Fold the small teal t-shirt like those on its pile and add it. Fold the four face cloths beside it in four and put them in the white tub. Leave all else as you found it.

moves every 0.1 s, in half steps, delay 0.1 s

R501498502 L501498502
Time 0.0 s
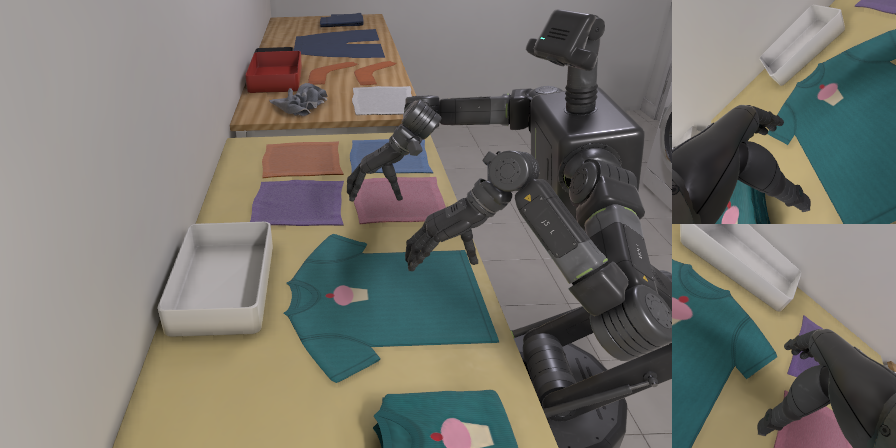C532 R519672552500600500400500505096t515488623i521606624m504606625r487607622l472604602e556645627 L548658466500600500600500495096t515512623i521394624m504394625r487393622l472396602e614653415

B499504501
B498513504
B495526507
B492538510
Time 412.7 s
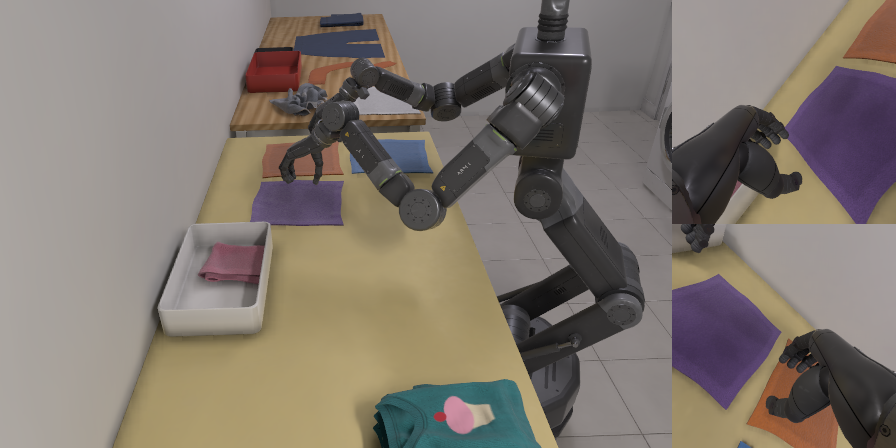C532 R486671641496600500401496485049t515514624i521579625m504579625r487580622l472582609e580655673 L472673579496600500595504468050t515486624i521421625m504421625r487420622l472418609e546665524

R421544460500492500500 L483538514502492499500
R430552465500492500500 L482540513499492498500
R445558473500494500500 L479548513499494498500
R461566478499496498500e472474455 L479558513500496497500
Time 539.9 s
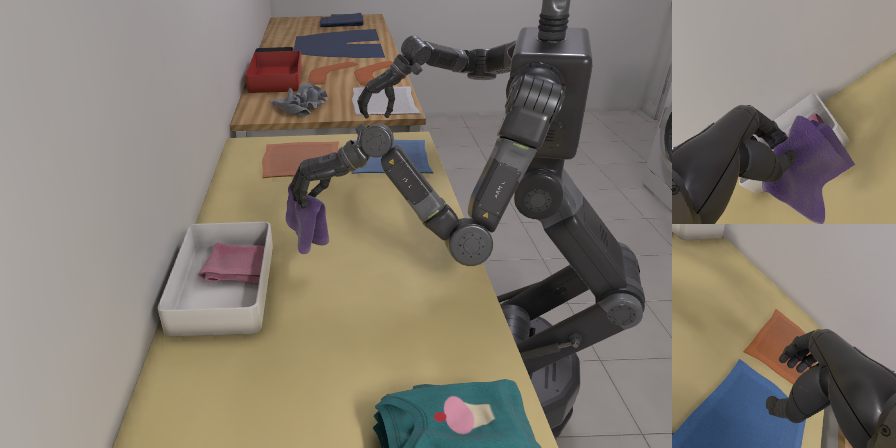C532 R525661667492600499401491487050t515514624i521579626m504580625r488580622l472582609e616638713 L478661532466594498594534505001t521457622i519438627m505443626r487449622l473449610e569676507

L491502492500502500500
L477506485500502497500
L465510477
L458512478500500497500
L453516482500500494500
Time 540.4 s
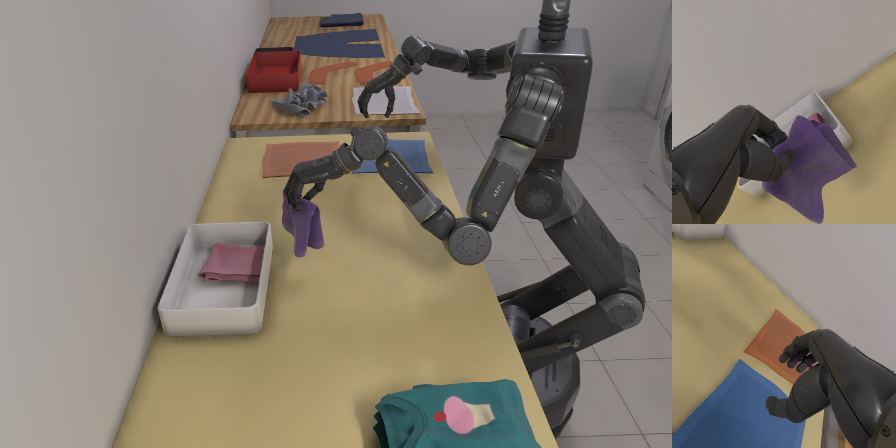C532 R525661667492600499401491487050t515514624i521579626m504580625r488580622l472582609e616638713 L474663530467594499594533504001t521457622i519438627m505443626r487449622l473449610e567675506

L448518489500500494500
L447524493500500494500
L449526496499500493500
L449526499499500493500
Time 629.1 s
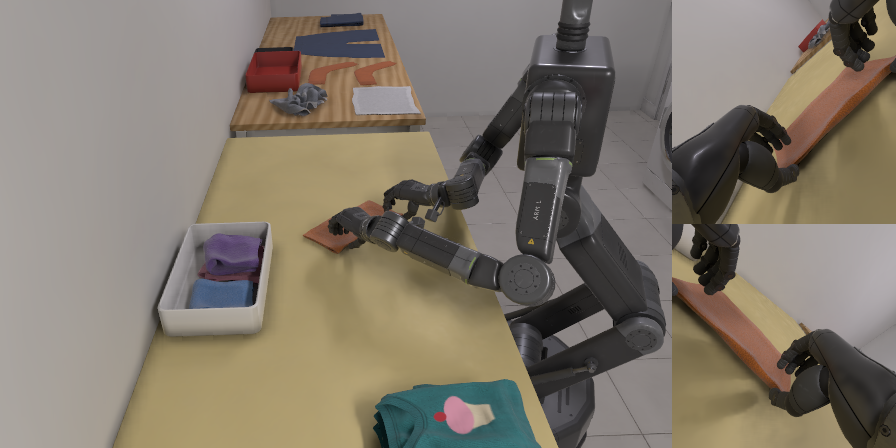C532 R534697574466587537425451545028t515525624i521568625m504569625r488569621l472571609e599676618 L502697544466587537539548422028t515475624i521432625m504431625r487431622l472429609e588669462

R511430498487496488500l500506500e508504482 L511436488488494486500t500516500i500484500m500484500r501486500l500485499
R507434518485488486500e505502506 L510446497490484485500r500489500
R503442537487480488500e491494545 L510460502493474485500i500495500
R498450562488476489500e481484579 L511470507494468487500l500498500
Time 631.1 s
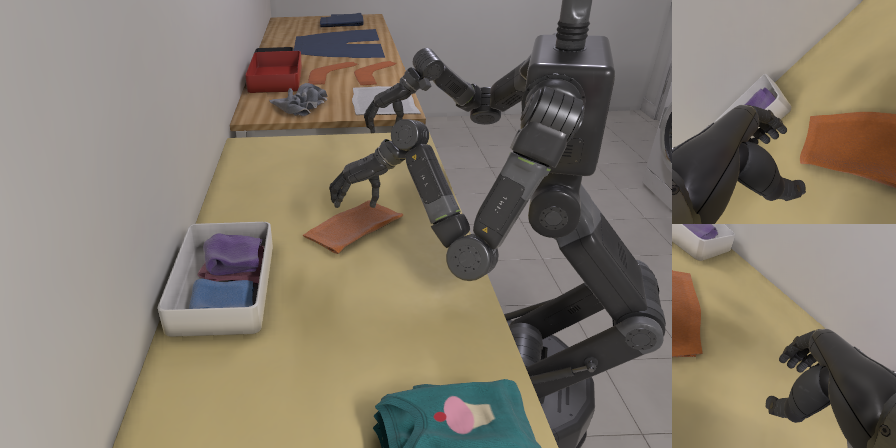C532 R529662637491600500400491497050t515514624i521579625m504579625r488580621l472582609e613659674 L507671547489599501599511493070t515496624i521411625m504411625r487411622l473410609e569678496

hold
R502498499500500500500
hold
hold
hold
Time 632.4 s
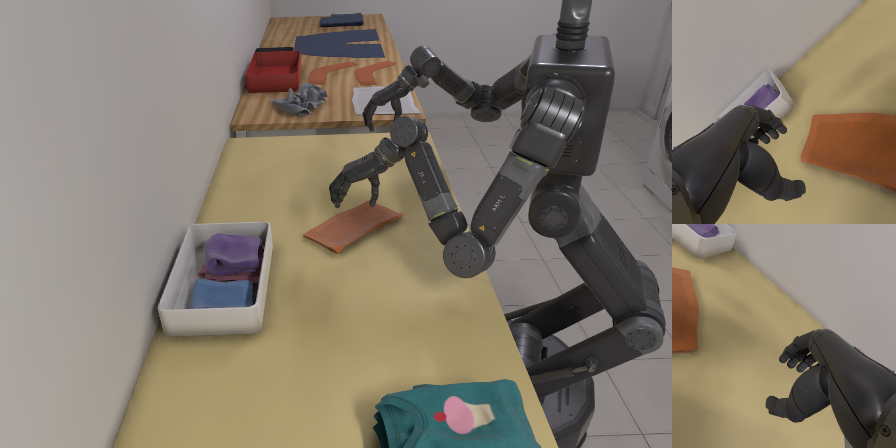C532 R528661640491600499401491495050t515514624i521579625m504579625r488580621l472582609e613658675 L507671547490599500599510497070t515496624i521411625m504411625r487411622l473410609e568678497

L497502521502484499500
L495504534500476500500
L494510539500470500500
L495516541500468500500
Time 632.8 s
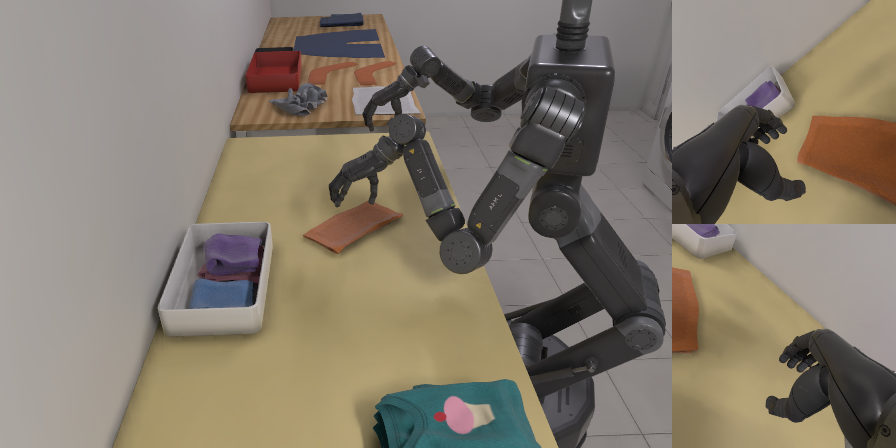C532 R528661640491600499401491495050t515514624i521579625m504579625r488580621l472582609e613658675 L506672551490600500599510506070t515496624i521411625m504411625r487411622l473410609e567678503

L495522541502466499500
L497528539502464499500
L497532539500464500500
L500536537500466500500
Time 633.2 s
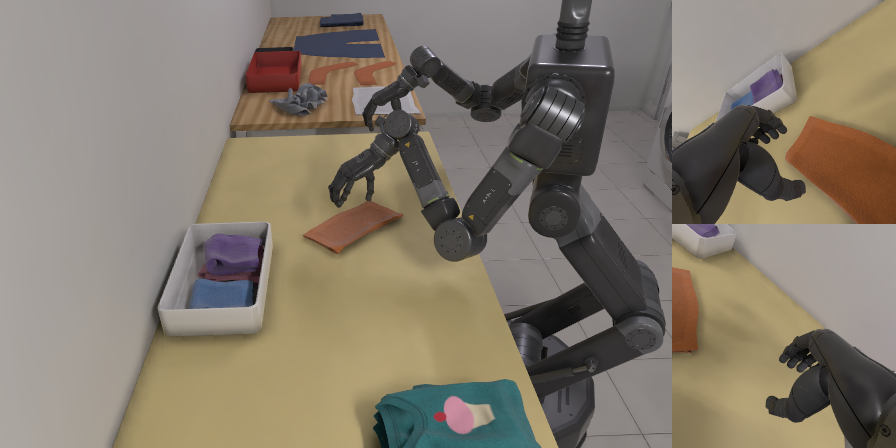C532 R528661640491600499401491495050t515514624i521579625m504579625r488580621l472582609e613658675 L505677559491600498595509530070t515496624i521411625m504411625r487411622l473410609e567679515

L499538535500466500500
L500544531502466499500
L501548528503466497500
L502554524505468496500e507496533
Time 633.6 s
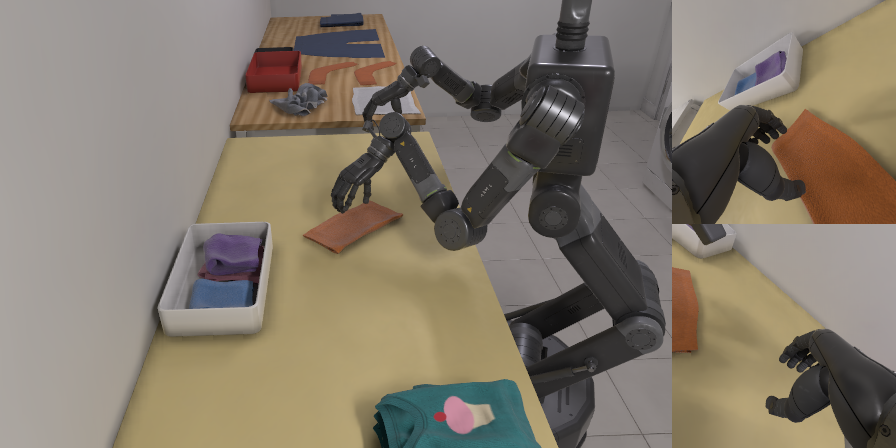C532 R528662640491600499401491495050t515514624i521579625m504579625r488580621l472582609e613658675 L505685567493600496585508552070t515496624i521411625m504411625r487411622l473410609e569679526

L501554520505472496500e493494516
L502546514503480497500e488492505
L501536510500484497500e490494503
L501520504502492499500e494496502
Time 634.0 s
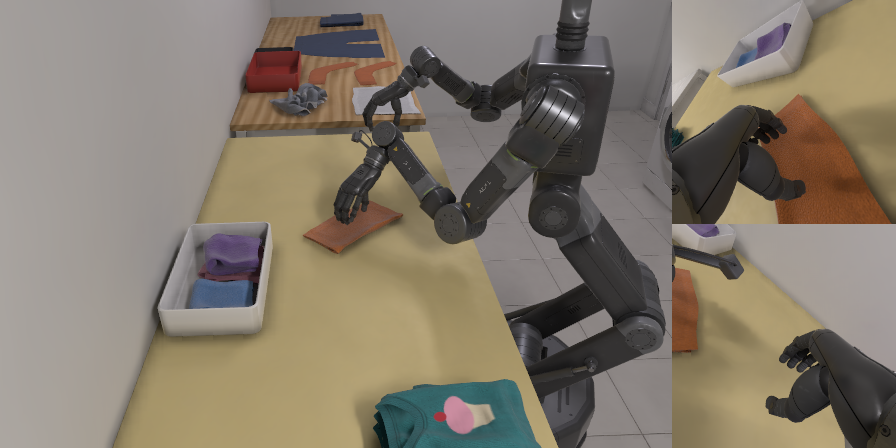C532 R528662640492600499401491495050t515514624i521579625m504579625r488580621l472582609e613658675 L505696571496600497574505567070t515496624i521411625m504411625r487411622l473410609e569678530

hold
hold
hold
L500498497
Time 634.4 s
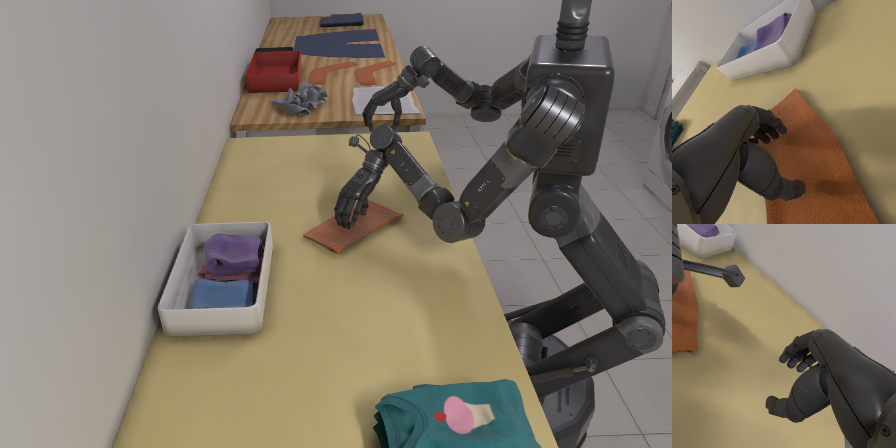C532 R528662640492600499401491495050t515514624i521579625m504579625r488580621l472582609e613658675 L505698572496600497571504570070t515496624i521411625m504411625r487411622l473410609e568677530

hold
L499498496
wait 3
L502502499
L502510499
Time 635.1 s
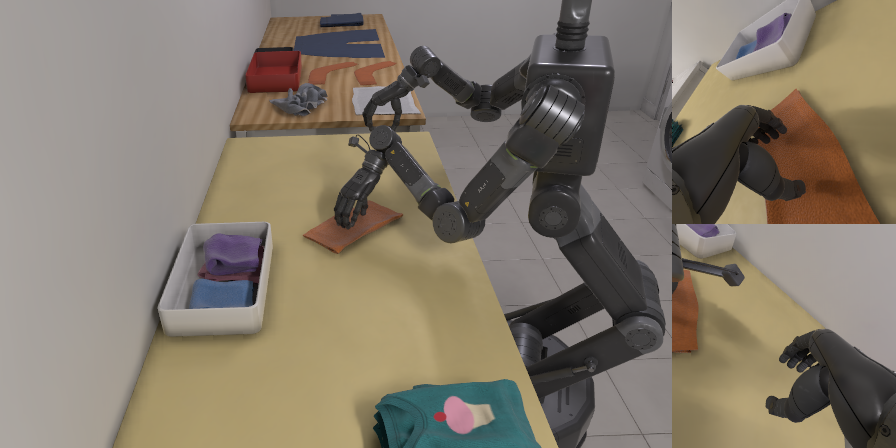C532 R528662640491600499401491495050t515514624i521579625m504579625r488580621l472582609e613658675 L505698572496600497571504570070t515496624i521411625m504411625r487411622l473410609e568677530

L502516499
L500518497
L500516497
L500512497
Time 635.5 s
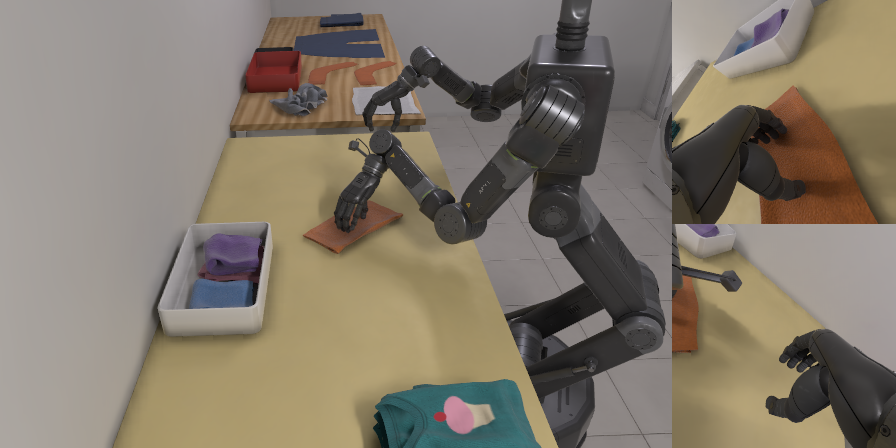C532 R528662640491600499401491495050t515514624i521579625m504579625r488580621l472582609e613658675 L505702572496600497571504570070t515496624i521411625m504411625r487411622l473410609e569678530

L500510497
L502510496
hold
R499498498 Lt501499500
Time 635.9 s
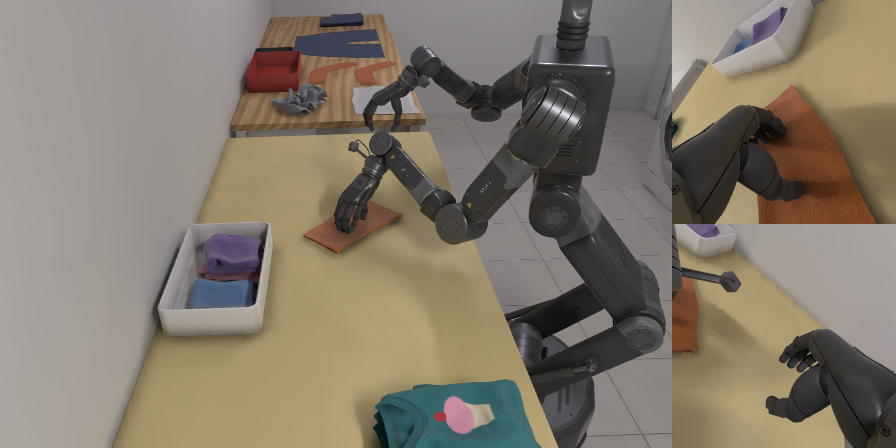C532 R529661640491600499401491495050t515514624i521579625m504579625r488580621l472582609e613658675 L504702572496600498571504570071t515496624i521411625m504411625r487411622l473410609e569678530

Lm500500501
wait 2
Lt500493500i500506500m500505500r500504500l500504500
Ll500504500
Lr500504500l500503500
Lt500493500i500506500m500505500r500504500l499499499
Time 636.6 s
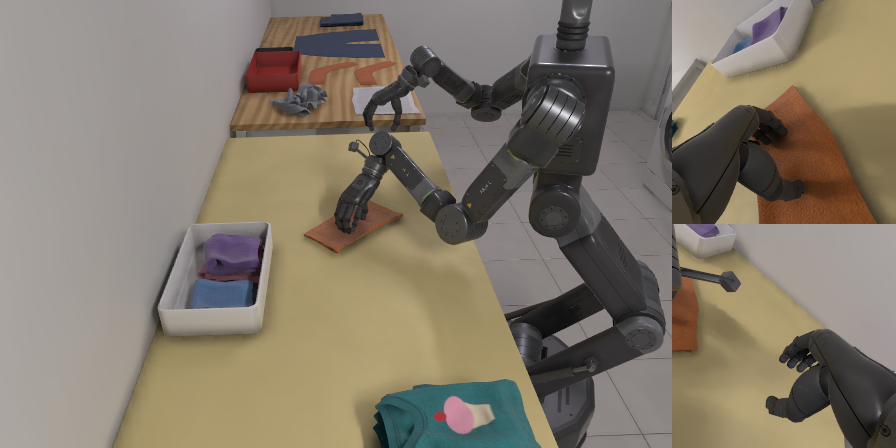C532 R529661640491600499401491495050t515514624i521579625m504579625r488580621l472582609e613658675 L505702572497600498571504570065t514495624i521415625m504414625r487414622l473416611e569678530

Lm500505500r500505500l499497498
Lt501493501i500505500m500505500
Lt501493501i500505500m500505500r500505500l499492498
Li500505500m500505500r500505500
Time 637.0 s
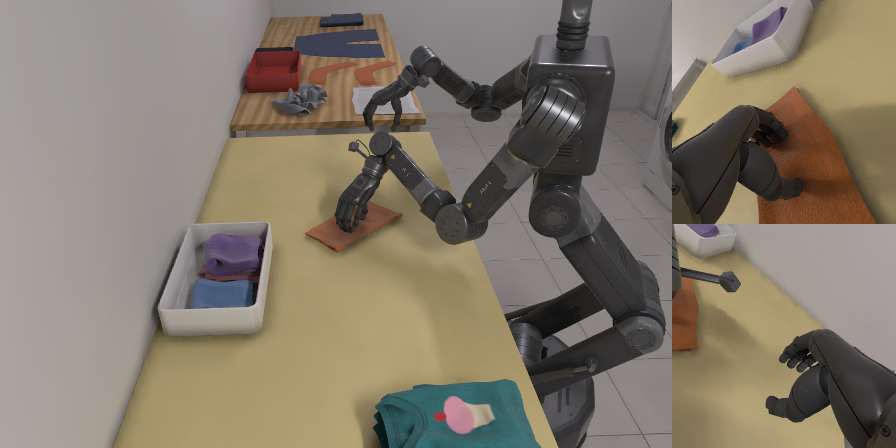C532 R529661640491600499401491495050t515514624i521579625m504579625r488580621l472582609e613658675 L505702572496600498571504570058t514493624i521420625m504419625r487419622l473417611e570678530

Lt501494500i500505500m500505500r500505500
Li500505500m500505500r500506500
Li500505500m500505500r500506500
Lt501494500i500505500m500505500r500506500
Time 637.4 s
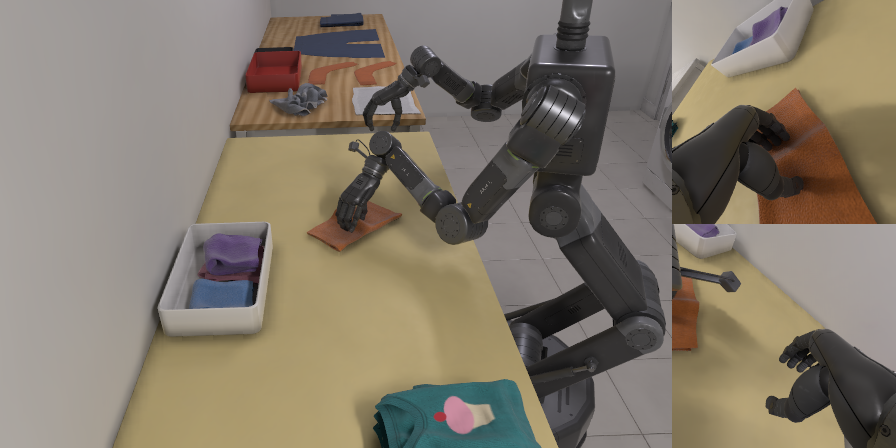C532 R529661640491600499401491495050t515514624i521579625m504579625r488580621l472582609e613658675 L505702572497600498571504570051t514491624i521425625m504424625r487425622l472410609e570678530

L500508497i500505500m500505500r500506499
Li500505500m500505500r500506500
Lt501494500i500505500m500505500r500506500
Lt501494500i500505500m500505500r500505500
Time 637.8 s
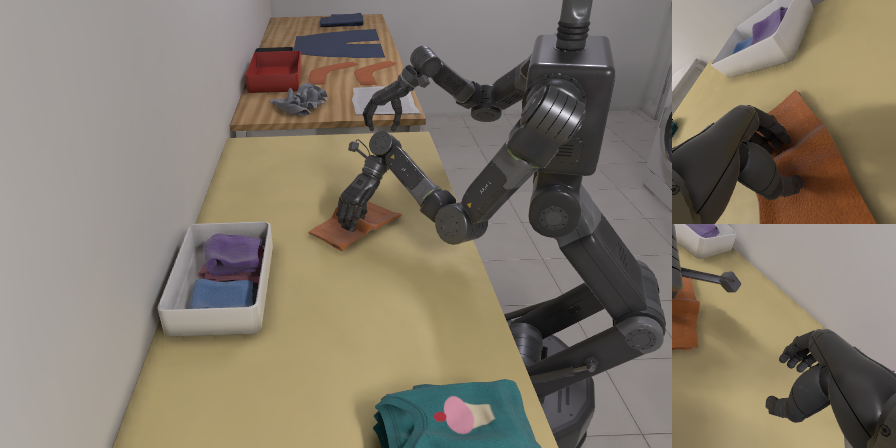C532 R529661640491600499401491495050t515514624i521579625m504579625r488580621l472582609e613658675 L505702572497600498571504570044t514489624i521431625m504430625r487432622l472410609e569678530

Lt501494500i500505500m500505500r500506500
L502510496t501494500i500505500m500505500r500506500
Lt501494500i500505500m500505500r500506500
L502508496t501493500i500506500m500505500r500506500
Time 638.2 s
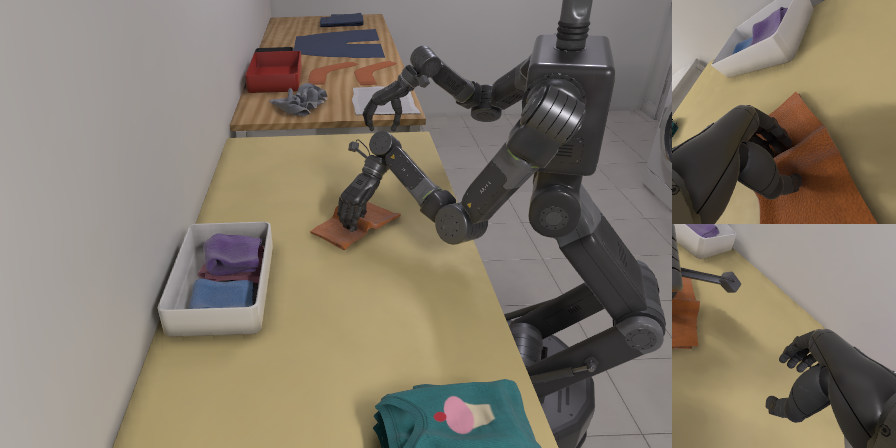C532 R529661640491600499401491495050t515514624i521579625m504579625r488580621l472582609e613658675 L505702572496600498571504570036t514487624i521436626m504436625r487439622l472410609e569678530

Li500506500m500505500r500506499
Lt500493500i500506500m500504500r500506499
Lt500493500i500506499m500504500r500506500
Li500506499m500504500r500505500
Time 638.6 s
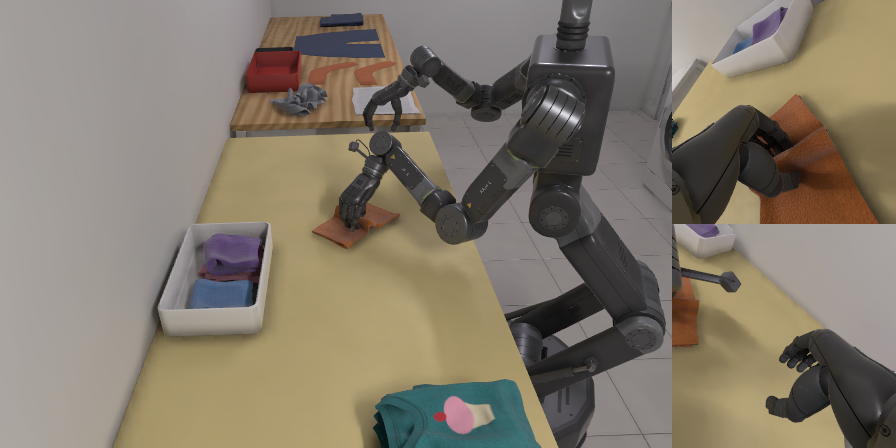C532 R529661640491600499401491495050t515514624i521579625m504579625r488580621l472582609e613658675 L505702572496600498571504570026t515483624i521442626m504442625r487445621l472410609e570678530

Lt501493500i500506500m500504501r500505500
Lt501493500m500504500r500505500
Lt501493500i500506499m500504500
Lt500492500i500506498m500505500
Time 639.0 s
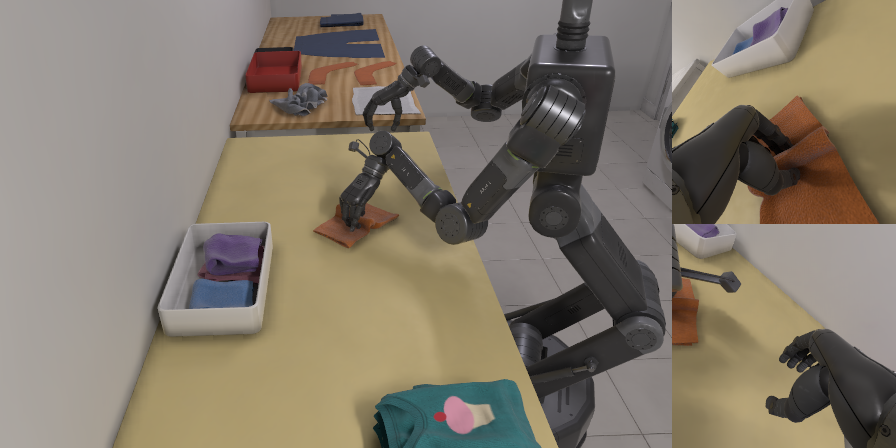C532 R529661640491600499401491495050t515514624i521579625m504579625r488580621l472582609e613658675 L505702572496600498571504570017t515479625i521448626m504447625r487451622l472410609e569678530

Lt500492499m500505500r500502499
Lt500497499m500505500
Lt501488498i499504499m500502499
Lt503474493i498511496m501505497l501501500
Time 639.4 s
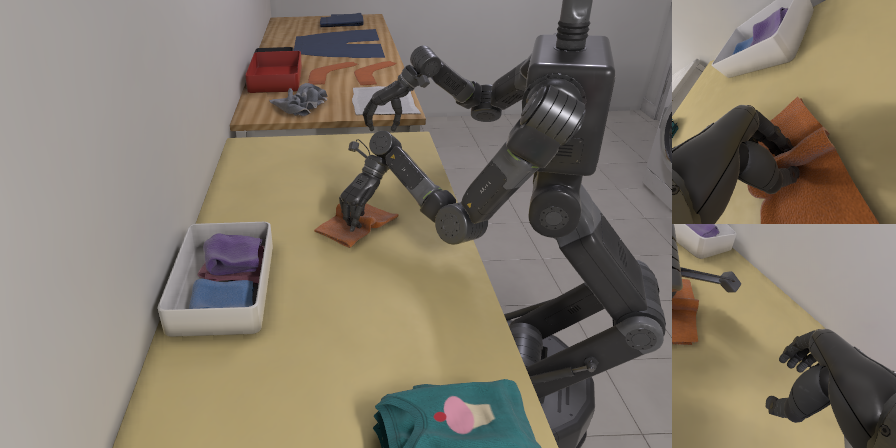C532 R529661640491600499401491495050t515514624i521579625m504579625r488580621l472582609e613658675 L505702572496600498571504570012t514478625i521451625m504451626r487453622l472410609e569678530

Lt504461486i498517492m501508495
Lt505459483i498520490m501510494l500502501
Lt505460483m501510495l500502501
Lm501510495
Lt505460483m500511495l501501500
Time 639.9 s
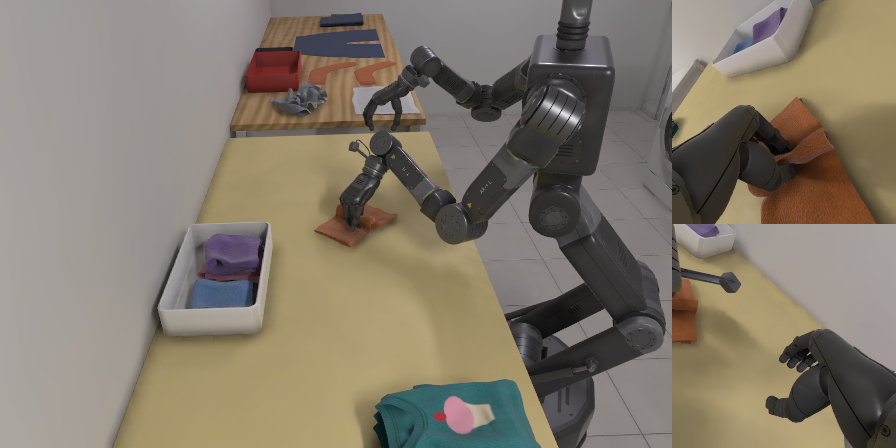C532 R529661640491600499401491495050t515514624i521579625m504579625r488580621l472582609e613658675 L505702572496600498571504570006t514473624i521452625m505451625r487453622l472411609e570678530

Li497521489l501499500
Lt505460482
Lt505459482m501512494
hold
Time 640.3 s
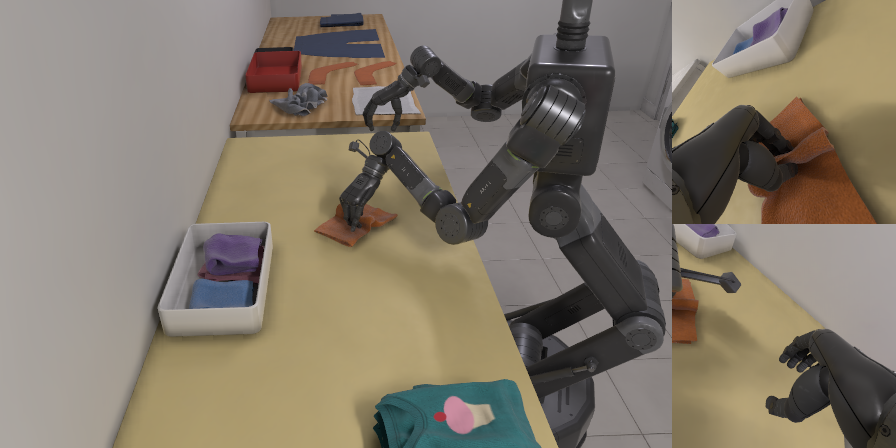C532 R529661640491600499401491495050t515514624i521579625m504579625r488580621l472582609e613658675 L505702572496600498571504570005t514472624i521452625m504452625r487453621l472413610e570678530

Lm502511494
Ll500501500
L499498498500500500500
L500496497498500501500
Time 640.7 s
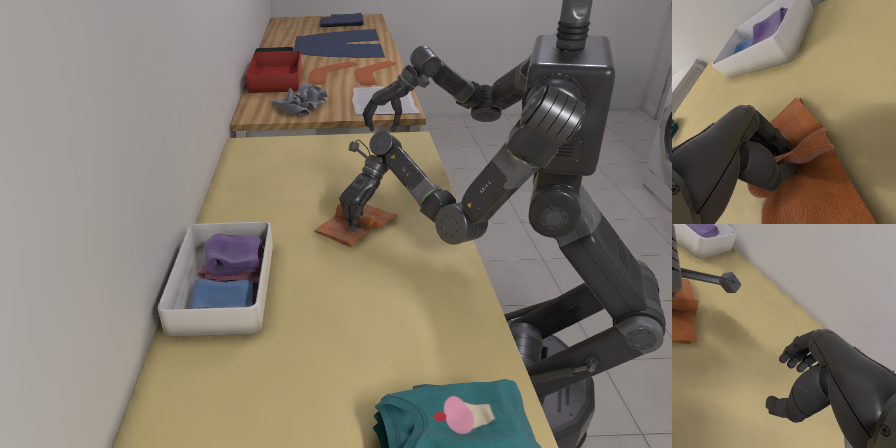C532 R529661640491600499401491495050t515514624i521579625m504579625r488580621l472582609e613658675 L505702572496600498571504570004t514472625i521452625m503453625r487453622l472411609e570678530

L500492497496500501500l500501500
L502480496493498504500
L503464497491498505500l500501500e501496517
L503456497492502506500l500501500e511498525
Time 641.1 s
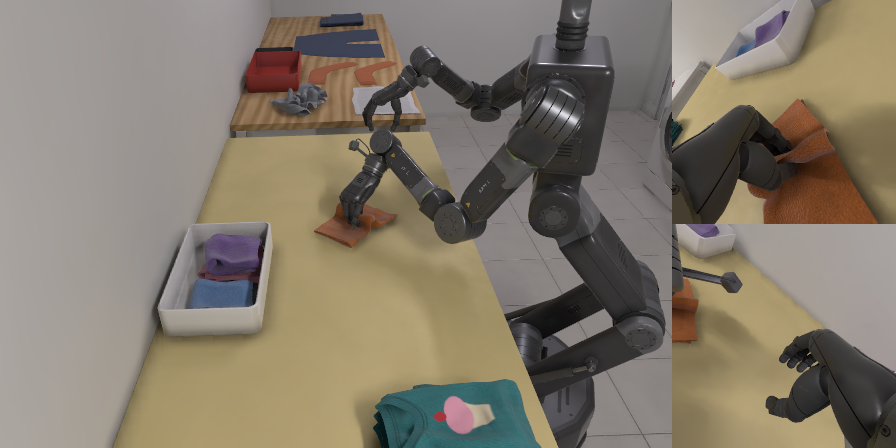C532 R528661640492600499401491495050t515514624i521579625m504579625r488580621l472582609e613658675 L505700572495600495571507570004t515472625i522452625m504452625r487453622l472413610e569678530

L502454499492504506500e518500527
L500454497492506509500l500501500e514500522
L500454497492506509500e509500516
L500462497494506508500l500501500e503498510
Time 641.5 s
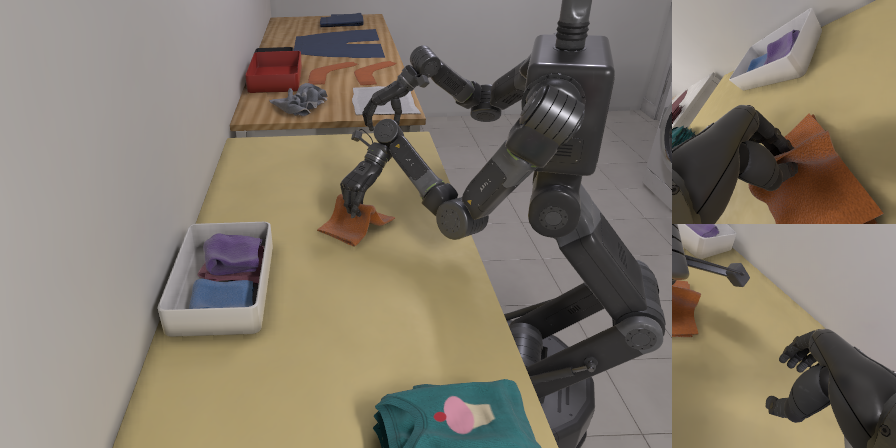C532 R528661640491600499401491495050t515514624i521579625m504579625r488580621l472582609e613658675 L504691572490599490572514568004t515471624i522452625m504452626r487453622l472415610e571677535

L500472497e501498507
L500484497497502503500e501498504
Ll500501500
hold
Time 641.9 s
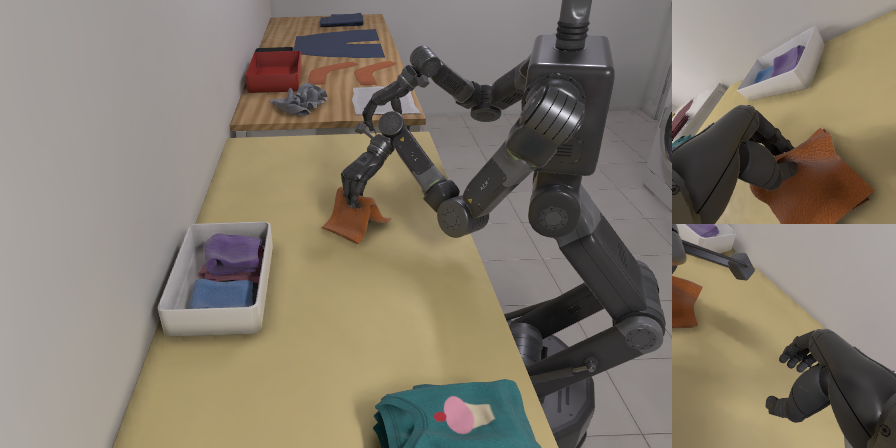C532 R528661640491600499401491495050t515514624i521579625m504579625r488580621l472582609e613658675 L504686571487598487573519565004t515471624i522451625m504452626r487453622l472416610e572677537

hold
hold
L500480497500504503500e501500504
L500458494497506505500e499498508
L499438493495510507500e498496510
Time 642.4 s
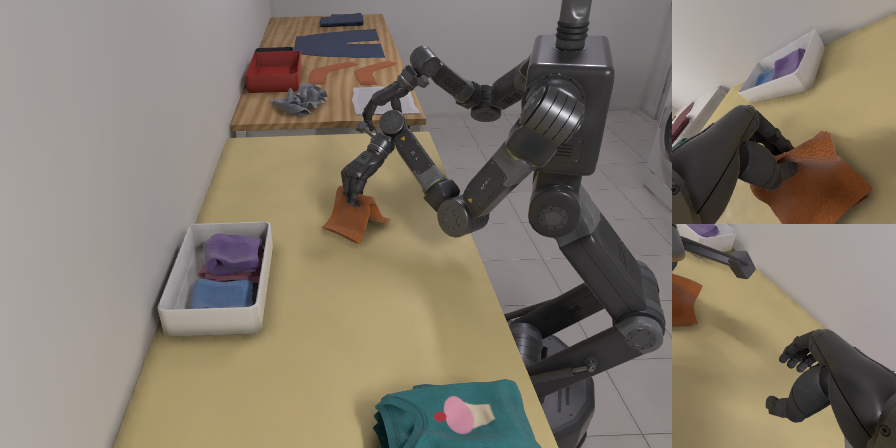C532 R528662640492600499401492495050t515514624i521579625m504579625r488580621l472582609e613658675 L504683571485598486574520564004t515471624i522451625m504452626r487453622l472417610e572677537

L498432489495514510500e493494504
L496436483495516510500e485496489
L492446472497518508500e479498473
L489454457497520505500e475502453
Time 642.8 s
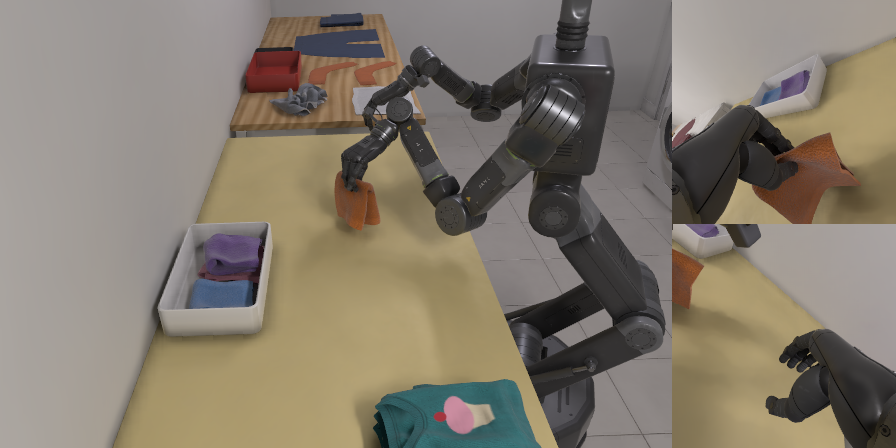C532 R528661640491600499401491495050t515514624i521579625m504579625r488580621l472582609e613658675 L503671569478596485578527556004t515471624i522451625m504452626r487453622l472417610e571676537

L486462441497522505500e479508439
L486470425497524505500e487512427
L485476415498524504500e495512420
L484480414498522504500
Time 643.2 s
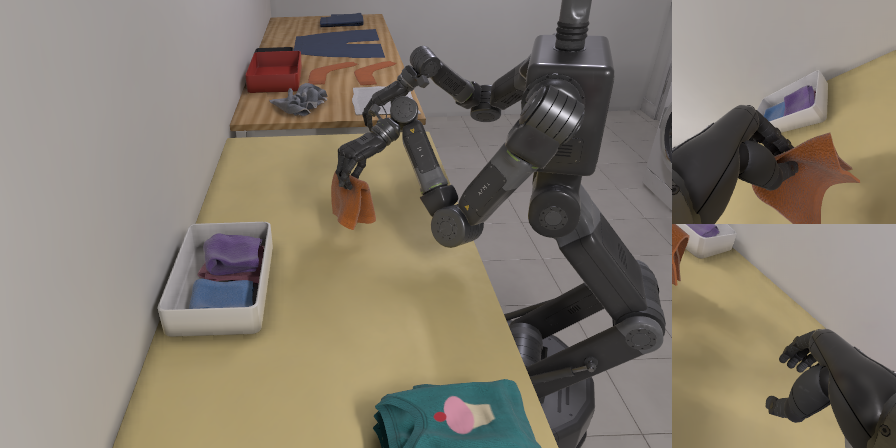C532 R528662640492600499401492495050t515514624i521579625m504579625r488580621l472582609e613658675 L500664557472595487585531542004t516471624i522451625m504452626r487453622l472417610e567677526

L482486418498520504500
L481492422500518503500
L480494425501514502500
L479496423501512502500
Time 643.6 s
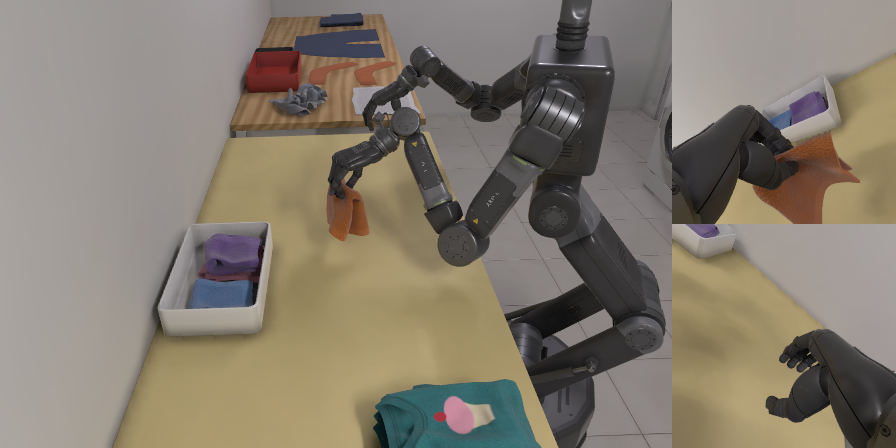C532 R528661640491600499401491495050t515514624i521579625m504579625r488580621l472582609e613658675 L496662541469595490590533530004t516470624i522451625m504452626r487453622l472417610e568679510

L478496424501514502500e513496429
L478496424501514502500e516494426
L478496424501514502500e517492430
L478498424503514503500e521492435
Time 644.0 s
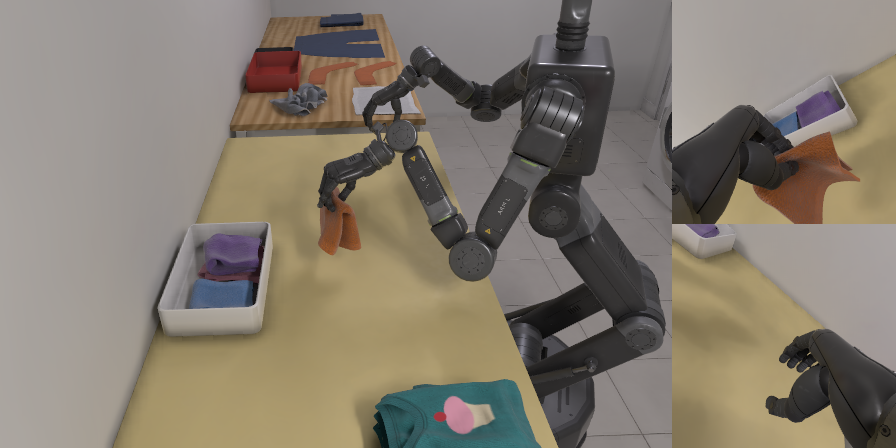C532 R528661640491600499401491495050t515514624i521579625m504579625r488580621l472582609e613658675 L491661526467594494592533522004t517470624i522451625m504452626r487453622l472417610e570679497

L478498424501514502500e522490436
L476498426500512503500e520486441
L476498426498510501500
L476500426498510501500
